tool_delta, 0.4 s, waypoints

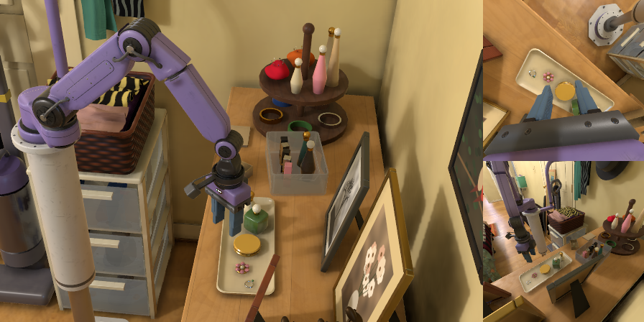R -9 942 1015, -1 100 0, -69 -1 73, 45. Camera 1062, 2 60 80, 100 -2 0

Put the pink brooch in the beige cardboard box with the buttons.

R494453576501500444500
